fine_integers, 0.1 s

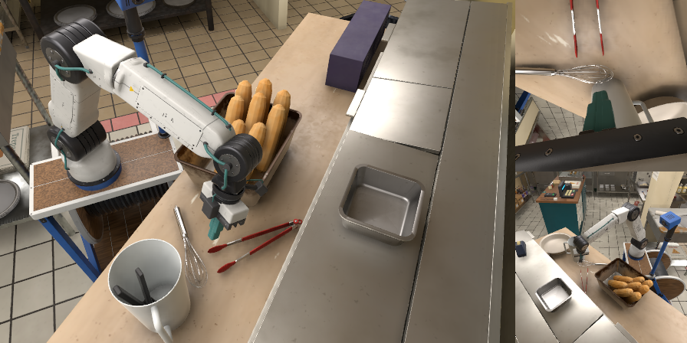R 799 267 172, 11 -36 -93, 96 29 0, 0. Camera 1248 208 912, -61 23 -76, 36 93 -1
79925,26670,17239,16774,22587,-3216,0

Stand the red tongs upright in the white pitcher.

80110,26877,16191,17048,22742,-2973,1500
